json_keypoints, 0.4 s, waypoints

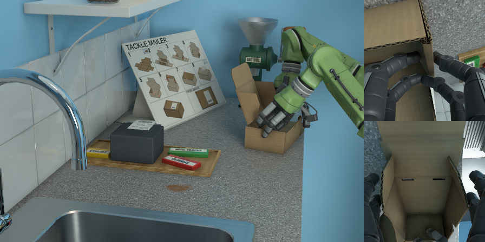R 445 -146 43, 1 29 -96, -100 4 0, 126, tips 18 -73 147, 18 73 146, -18 73 146, -18 -76 146. L 461 27 64, 59 2 -81, 19 97 16, 12, tips 18 16 146, 18 -12 144, -18 -8 144, -18 2 139. Base. Camera 120 1424 532, 37 -88 -30, -92 -40 1
{"right": {"points": [443.1, -181.5, 158.0, 517.8, -149.5, 43.4, 371.9, -143.1, 43.2], "thumb": [18.4, -72.7, 146.6], "index": [18.4, 72.5, 146.3], "middle": [-18.4, 73.2, 146.2], "ring": [-18.4, -76.3, 145.7]}, "left": {"points": [390.8, 24.3, 161.1, 464.5, 42.0, 66.7, 458.3, 11.1, 61.5], "thumb": [17.8, 15.7, 146.0], "index": [18.4, -12.2, 143.6], "middle": [-18.4, -8.4, 143.5], "ring": [-18.4, 1.7, 139.3]}, "base": [0.0, 0.0, 0.000]}

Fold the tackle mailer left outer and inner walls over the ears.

{"right": {"points": [445.1, -181.8, 158.5, 519.7, -149.9, 43.8, 373.7, -143.5, 43.7], "thumb": [18.4, -72.6, 146.7], "index": [18.4, 72.4, 146.4], "middle": [-18.4, 72.9, 146.4], "ring": [-18.4, -72.3, 146.7]}, "left": {"points": [367.8, 33.1, 142.5, 460.5, 40.0, 66.0, 457.0, 20.6, 62.6], "thumb": [18.0, 0.0, 139.4], "index": [18.4, 5.4, 136.2], "middle": [-18.4, 6.8, 135.4], "ring": [-18.4, -3.8, 137.4]}, "base": [-0.1, 0.1, 0.000]}
